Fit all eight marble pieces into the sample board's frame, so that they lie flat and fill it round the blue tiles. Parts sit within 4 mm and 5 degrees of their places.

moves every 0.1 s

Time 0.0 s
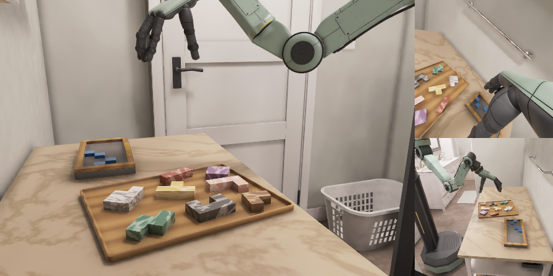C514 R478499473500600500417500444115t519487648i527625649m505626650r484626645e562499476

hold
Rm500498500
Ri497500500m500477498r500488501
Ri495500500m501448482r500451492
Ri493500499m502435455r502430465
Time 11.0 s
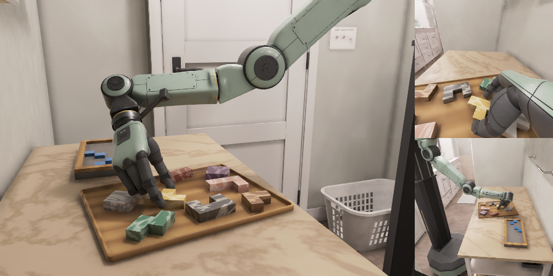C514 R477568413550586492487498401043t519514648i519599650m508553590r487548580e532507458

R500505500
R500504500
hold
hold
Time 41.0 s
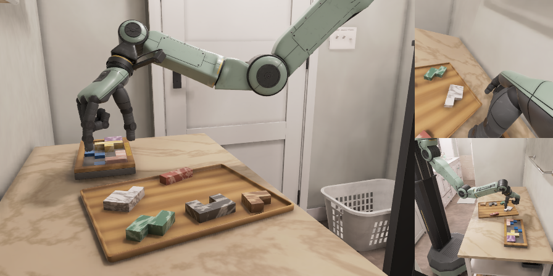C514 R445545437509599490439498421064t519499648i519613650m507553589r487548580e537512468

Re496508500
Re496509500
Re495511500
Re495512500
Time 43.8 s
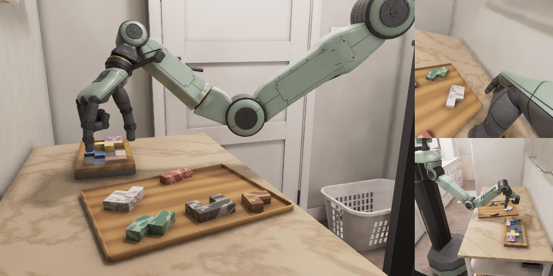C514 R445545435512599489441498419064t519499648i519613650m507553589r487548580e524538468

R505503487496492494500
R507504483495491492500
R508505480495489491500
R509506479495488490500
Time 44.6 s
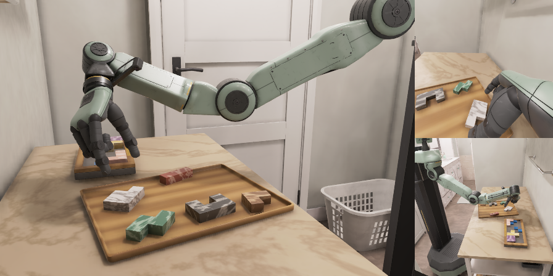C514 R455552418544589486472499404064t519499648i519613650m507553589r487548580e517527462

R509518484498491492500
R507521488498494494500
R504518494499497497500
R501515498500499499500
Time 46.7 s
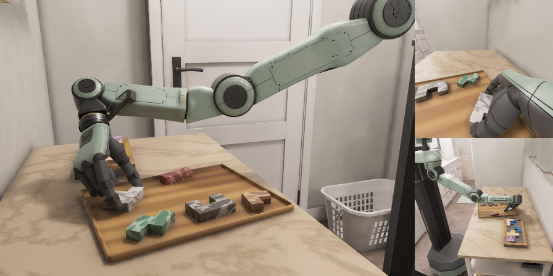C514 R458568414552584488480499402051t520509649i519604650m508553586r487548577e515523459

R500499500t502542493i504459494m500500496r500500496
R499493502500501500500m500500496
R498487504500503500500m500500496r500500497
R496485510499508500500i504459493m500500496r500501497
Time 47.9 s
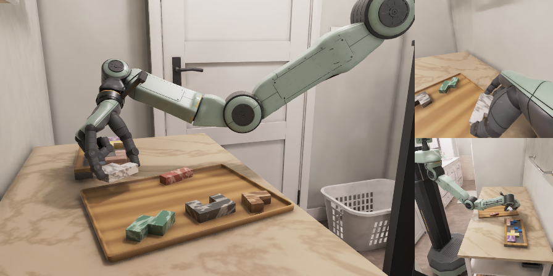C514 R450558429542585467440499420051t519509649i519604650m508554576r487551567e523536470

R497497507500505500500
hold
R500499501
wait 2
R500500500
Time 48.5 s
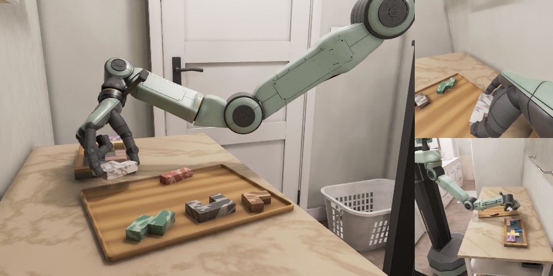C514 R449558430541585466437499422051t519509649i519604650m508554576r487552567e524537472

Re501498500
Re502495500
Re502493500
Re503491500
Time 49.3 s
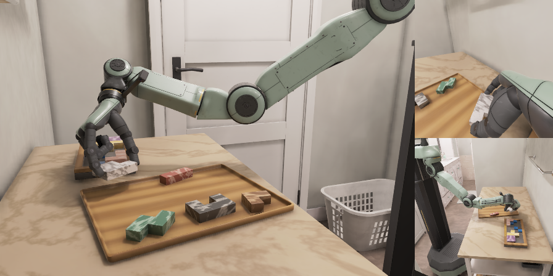C514 R449558430541585466438499422051t519509649i519604650m508554576r487552567e525530472

Re504484500
Re503484500
Re503484500
Re503484500
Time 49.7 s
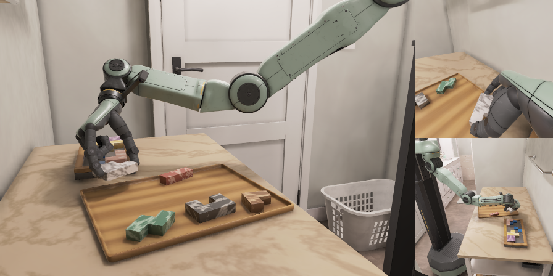C514 R449558430541585466438499422051t519509649i519604650m508554576r487552567e526522471

Re502483500
Re502483500
Re502484500
R500499500e501488500
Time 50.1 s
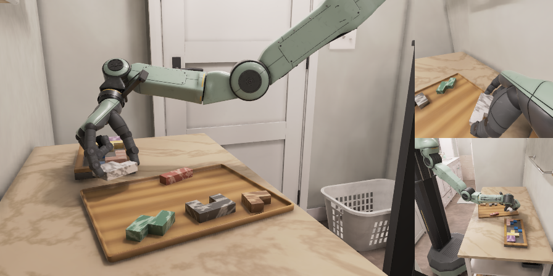C514 R449558430541585466438499422051t519509649i519604650m508554576r487552567e527515471

Re501491500
R500498500e501493500
Re501496500
hold
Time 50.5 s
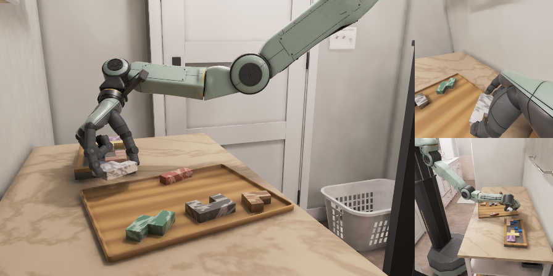C514 R449558430541585466438499422051t519509649i519604650m508554576r487552567e527511471

hold
hold
R498497506499504500500
R496496511499509500500
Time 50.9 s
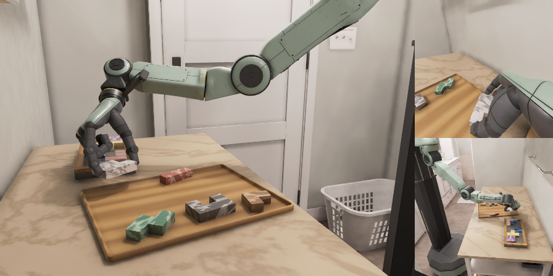C514 R448557432539584464434498425051t519509649i519604650m508554576r487552567e528512472

R494495516500513500500
R492495520500515500500
R491495522500517500500
R491495523500518500500
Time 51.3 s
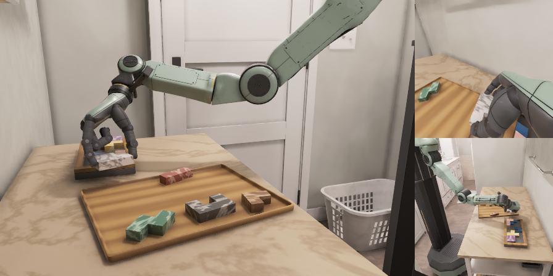C514 R444555440530584455418499443051t519509649i519604650m508554576r487552567e534518475

R490495523500519500500
R490496523500519500500
R491496523500518500500
R491496523500518500500
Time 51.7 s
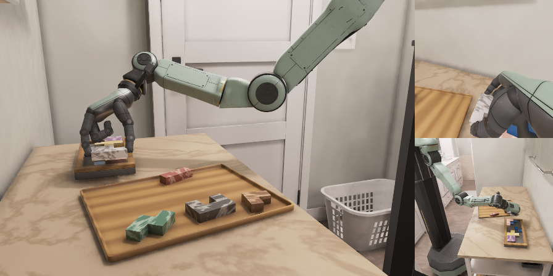C514 R439554450516584449405499469051t519509649i519604650m508554576r487552567e540524478

R490497523500518500500
R490497522500518501500
R491497522500518501500
R491497522500519500500
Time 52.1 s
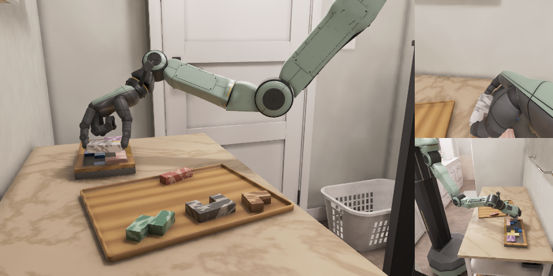C514 R434553460501584446400498497051t519509649i519604650m508554576r487552567e545528479

R490497522501519500500
R490497522501518500500
R491498521500518500500
R491498521500519501500
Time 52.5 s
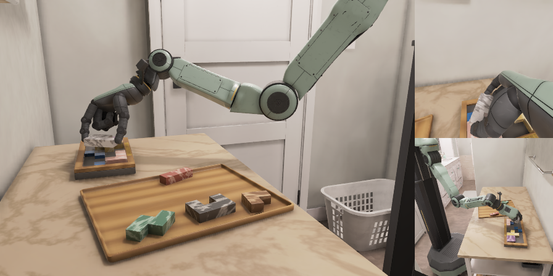C514 R429552470486584448403499525051t519509649i519604650m508554576r487552567e548530479

R490498521501519501500
R490498521501518500500
R490499521501518500500
R490500521501519500500
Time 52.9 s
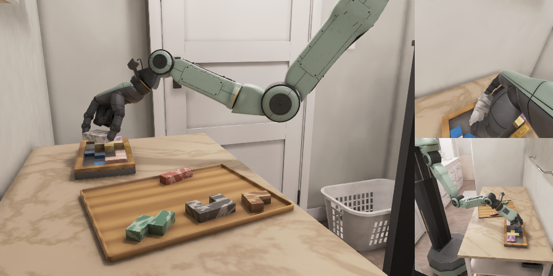C514 R424551480471584454414499551051t519509649i519604650m508554576r487552567e549531478

R491500520500519500500
R490500520500519500500
R490500520501518500500
R490501520501518500500
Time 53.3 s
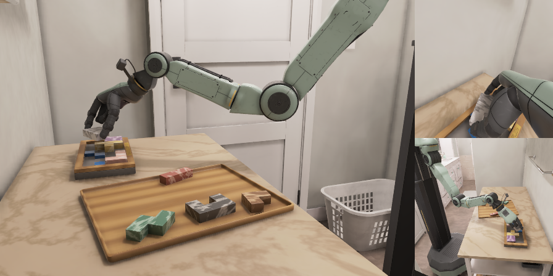C514 R419552490460584464432499573051t519509649i519604650m508554576r487552567e548530477

R489501521501519500500
R489502520501519500500
R490503519501518500500
R490504519501518500500
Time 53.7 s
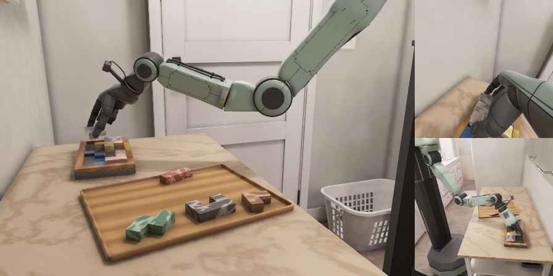C514 R414553499451584477455499589051t519509649i519604650m508554576r487552567e543527476

R491505517501516500500
R492506513501513500500
R495510508500509499500
R497510505500505499500
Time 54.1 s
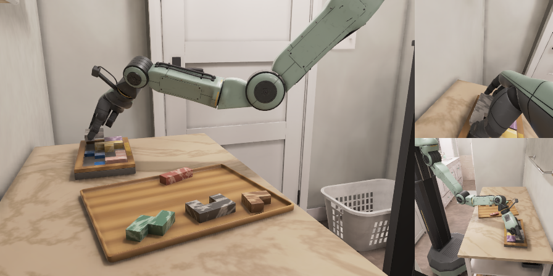C514 R411557505448584485471499596051t519509649i519604650m508554576r487552567e538522475

R499507502
R500501501501501500500
hold
hold
R500499499
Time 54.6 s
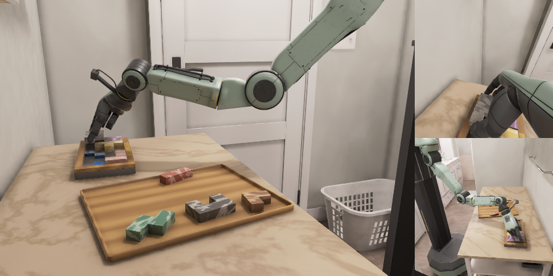C514 R411558506448584487473498596051t519509649i519604650m508554576r487552567e537522475

R499500499500499500500
R499501500
R500502500
R500503500
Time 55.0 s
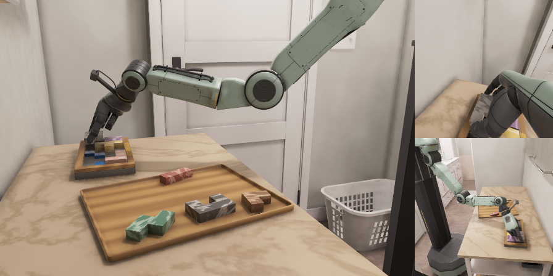C514 R410559505448584486472498596051t519509649i519604650m508554576r487552567e537522475

R501504500
R502503500
R503503499
R502502499
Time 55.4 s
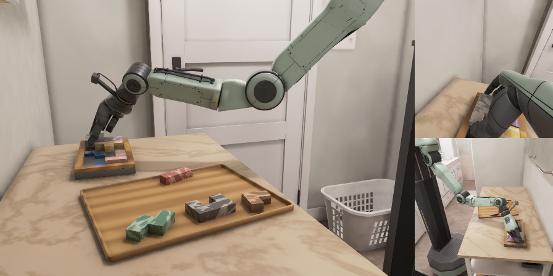C514 R411561505448584486472498596051t519509649i519604650m508554576r487552567e538522475

R501502500
R500503500
R500504500
R500503501
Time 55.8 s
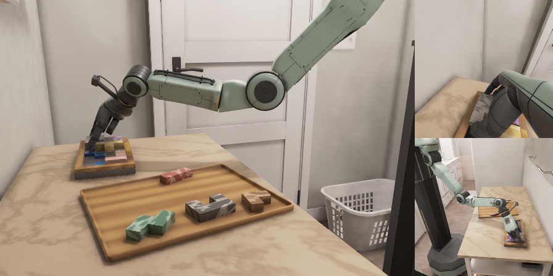C514 R411563505448584486472499596051t519509649i519604650m508554576r487552567e538522475

hold
R500499501
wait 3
Rt501521498i502479499
Rt500499500i500499500
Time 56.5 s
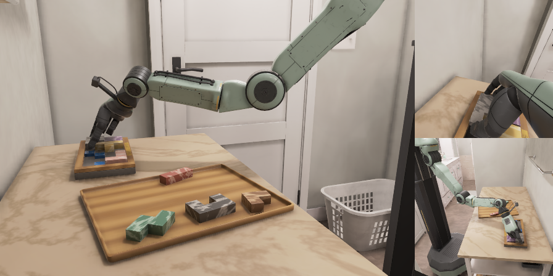C514 R411563506448584486472499596051t519509649i519604650m508554576r487552567e538522475

R501498500i500501500
hold
R500498500t500501500i500501500
R500497500t500499500
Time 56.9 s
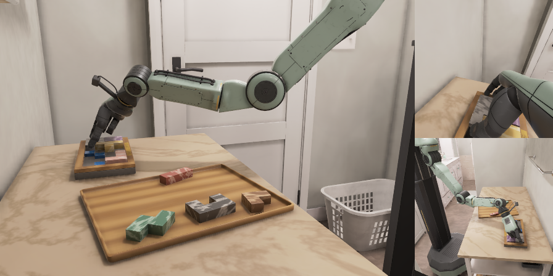C514 R411562506448584486472498596054t519507649i518605650m508554576r487552567e538522475

R500490500t500495500i500505500m500500501r500500501
R502481501t501493500i501506500m500499506r500498505
R510472502502500501500t501496500i501504500m500500507r500498506
R519469503504500501500i501500500m500500507r500499506
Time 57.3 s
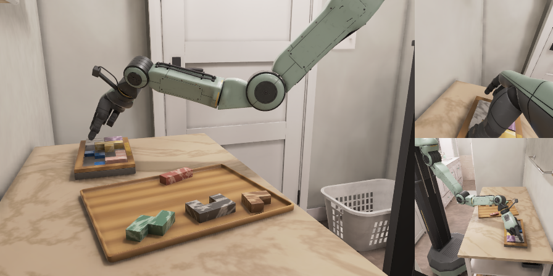C514 R413554506447584487472497596062t519501649i519611650m508553581r487550571e539523475

R532478505507501502500t500501500m500500507r500499506
R540491507509501503500m500499506r500499506
R535508506507500502500r500498505
R524518505505500501500
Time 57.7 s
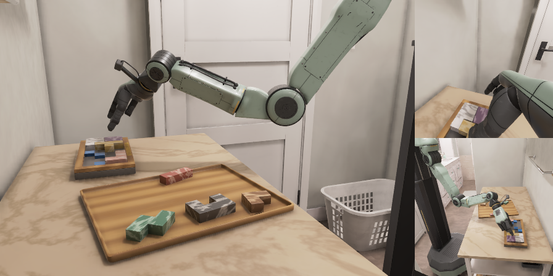C514 R427549509444583497473486595060t520502649i519610650m508552589r487549579e553533473

R512521503
R504519501501500500500
R501515500
R501513500
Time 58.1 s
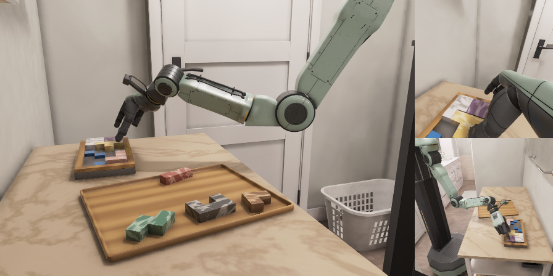C514 R431557510444583499473483595060t520502649i519610650m508552589r487548580e558536473

R500510500
R500508501
R499505502
R499501503
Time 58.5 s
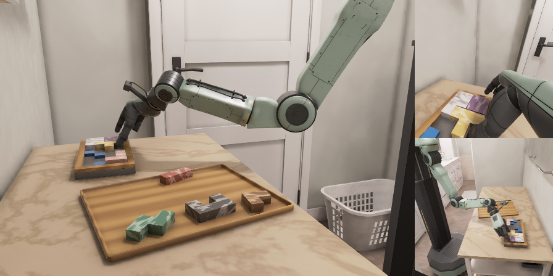C514 R430561510444583499473483595060t520502649i519610650m508552589r487548580e558537473

R499499504
R499500504
hold
hold
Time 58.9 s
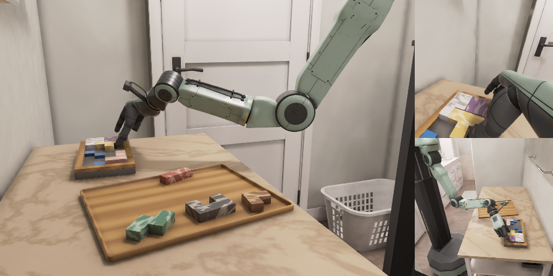C514 R430561512444583499473483595060t520502649i519610650m508552589r487548580e558536474

hold
R500489500t500501500
R501478499i500498500
R503471491501495498500t499500500i500494500
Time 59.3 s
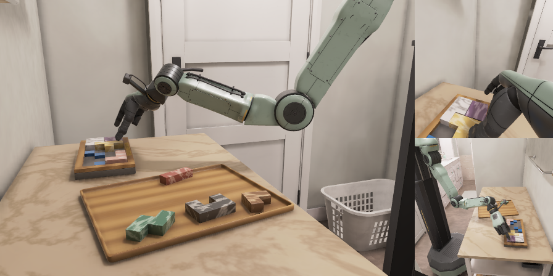C514 R430555511445583499472483595059t520503649i520609650m508552589r487548580e557536474

R507471482501489495500t500499500i500491500
R509476476502485494500i500494500
R510484472502483493500i500494500
R511490470503483492500t500510500i500492500r500500499
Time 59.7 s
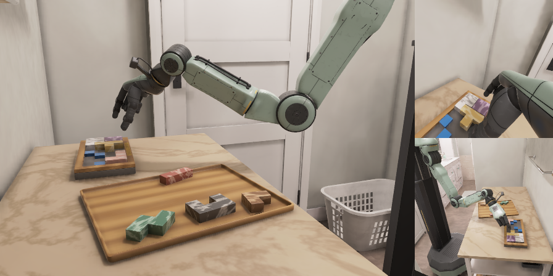C514 R435546500454588490450484585055t519502649i520600650m508552589r487548580e558536473

R511492470503482492500t500502500i500499500r500501500
R510493470503482493500t500504500i500501500r500500501
R510494470504482493500t500503500i500502500r500500501
R511495470505482493500t500505500
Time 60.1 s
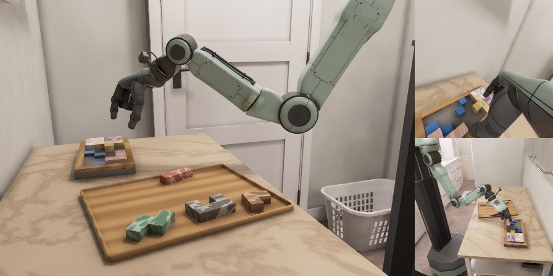C514 R440543486467593486428485568048t519508649i520599650m508552589r487548580e559537471

R511496469505482494500t500505500
R511497469505483494500t500505500i500495500r500500499
R511497469505483495500t501516499i502483499m500500497r500500497
R511498469505482495500t500502500i500501500m500500501r499500500
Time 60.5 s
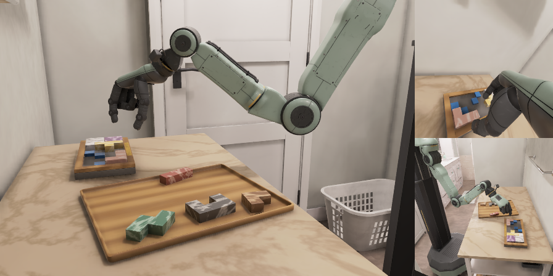C514 R446542472479597487412487545032t520519648i520589650m508552588r487548578e559537469

R511499469506482495500r500500501
R511499469506483496500
R511499469506483497500
R512500469507483497500
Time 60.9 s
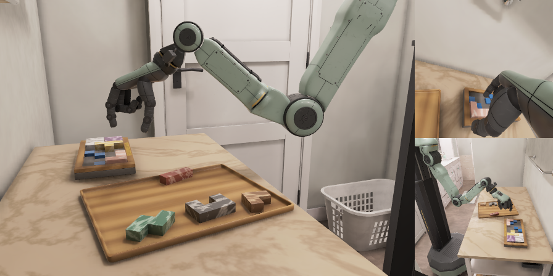C514 R451541459487599493402488518042t519514649i520599650m508552590r487548580e560538466

R512500469507482497500
R512500469507483498500
R512500469507483498500
R512502469508483499500
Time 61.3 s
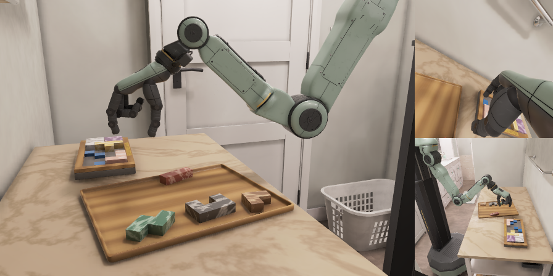C514 R457542445491600502401491491042t519514649i520599650m508552590r487548580e560538462

R511501469507483500500
R512502469507483500500
R513502469507482501500
R513503469507482501500
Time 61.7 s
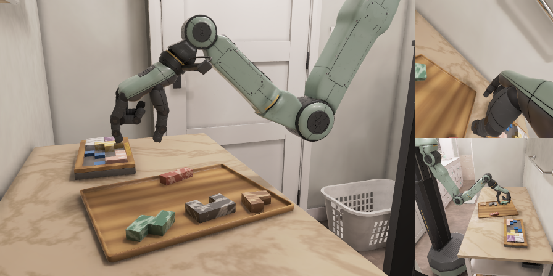C514 R462542432487599511407492463042t519514649i520599650m508552590r487548580e563539457

R513503469507483502500
R514504469507483502500
R514505469507483502500
R513505469506483503500
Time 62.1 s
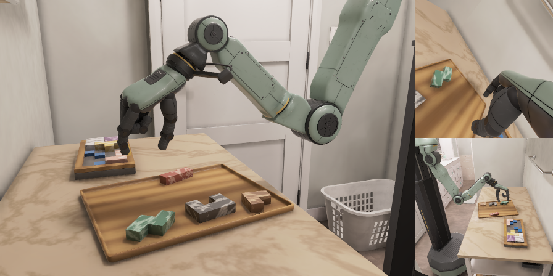C514 R468544418480596518421495440042t520514649i520599650m508552590r487548580e566539453

R513505470506483504500
R514506470505483505500
R514508470505483505500
R514509470505483505500
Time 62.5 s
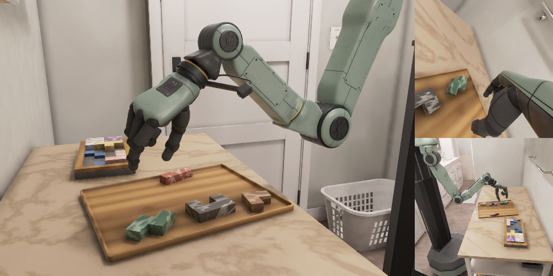C514 R473547405468592520439496421042t519514649i520599650m508552590r487548580e571541451

R514509470505483505500
R514512471504483506500
R513515472503483506500
R512517476503485505500
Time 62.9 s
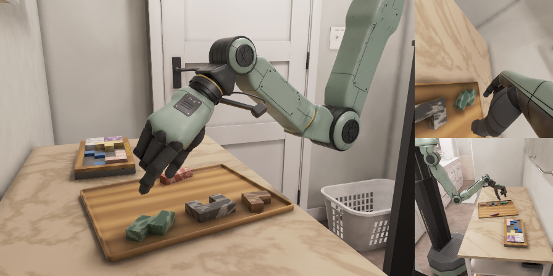C514 R479553392455588516462498407042t520514649i520599650m508552590r487548580e576543450

R510520481502488504500
R505520489501493503500
R502517496
R501510499
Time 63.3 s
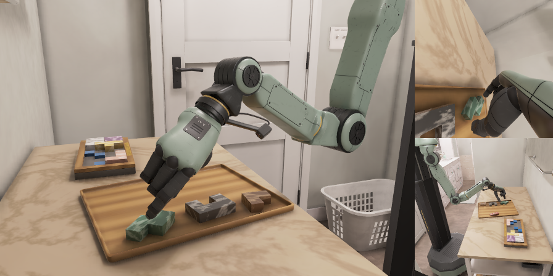C514 R481561387451586514470499405042t520514649i520599650m508552590r487548580e580544451

hold
hold
hold
R499505500
R499510500
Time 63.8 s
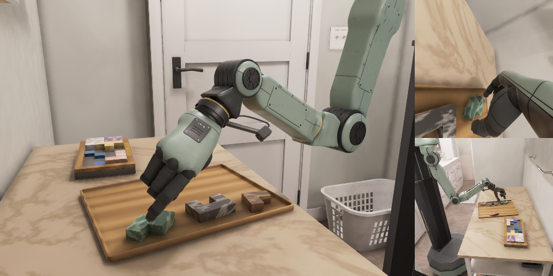C514 R481561387451586514470498405042t520514649i520599650m508552590r487548580e581544451

R500512500
R500512500t500502500i500498500
R500511500t500506500i500495500
R500508500
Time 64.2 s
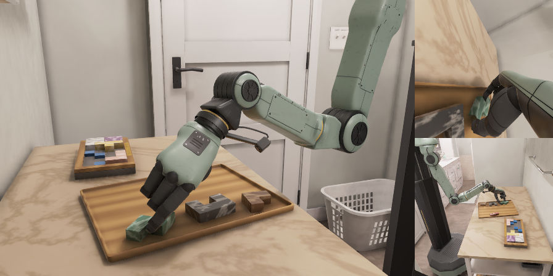C514 R480567387451586514470498405039t520516649i520597650m508552590r487548580e582545452

R501505500t500505500i500495500
Rt500504500i500495500
R500500500t500499500i500495500
Ri500495500
Rt501513498i501488498m500500498r500500498
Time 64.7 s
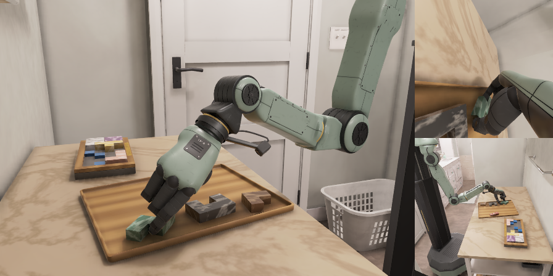C514 R481568387451586514470498405034t519519649i520591650m508552590r487548580e583545453

Rt502529494i503475494m500499496r500500496
Rt503540489i505465489
R500498501m500500496r500500496
R498491503500501500500t503540489i506464489m500500496r500500497
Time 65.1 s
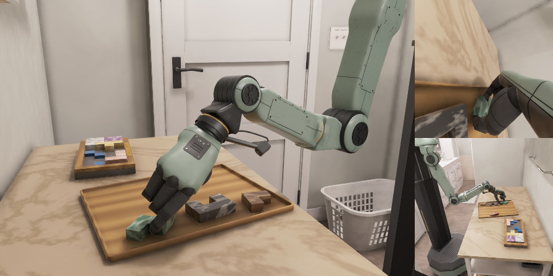C514 R481568387451586514470498405030t519522648i519589650m508552586r487548576e583545453

R495483508500502500500m500500496r500500497
R488480520500506500500m500500496r500500497
R482481532500509500500
R478483539500511500500m500500496r500501497
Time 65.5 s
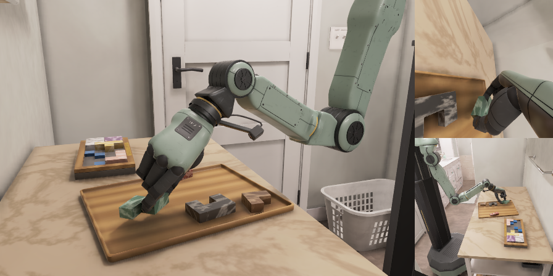C514 R476561396452586518462498407030t519522649i519589650m508552581r487549572e580544453

R475486543500513500500
R474489544500513501500m500501497r500501497
R475491544501513501500
R474491544501513500500m500501498r500501498
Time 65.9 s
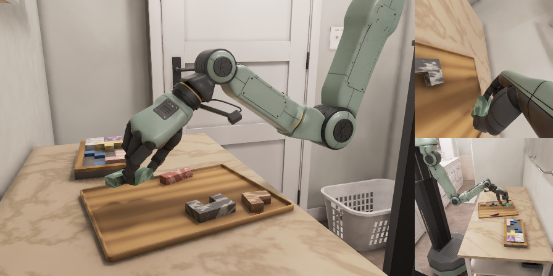C514 R465556416456586526445498416030t519522649i519589650m508553577r487550569e575543455

R474492544500513500500
R474494545500513500500m500501499r499502499
R474494545501513501500
R474495545501513501500
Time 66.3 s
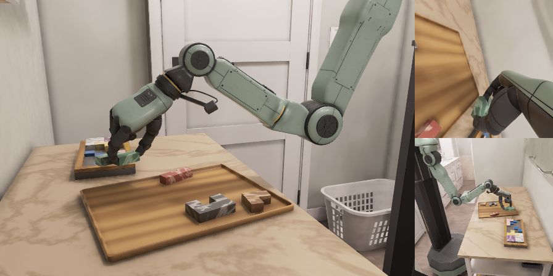C514 R453553436463586534430498429030t519522649i519589650m508554576r486552567e567541458

R474496545501513501500
R474497545501513500500
R473497545501513500500
R473498545500513501500
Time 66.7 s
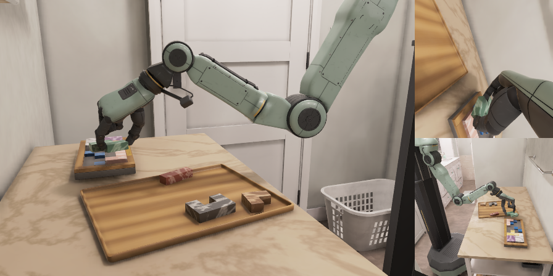C514 R442552457471586542417499444031t519522649i519589650m508554576r486552567e558537462

R474500545500513501500
R475502544501513501500
R475504542501512501500
R478506536501510501500
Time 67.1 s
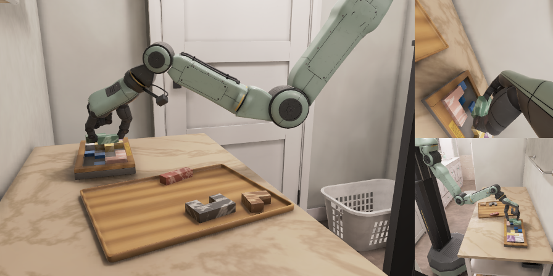C514 R431553477479586546408499462031t519522649i519589650m508554576r486552567e549531467

R483509529500508501500
R490511518500505501500
R495511509501503501500
R498508501
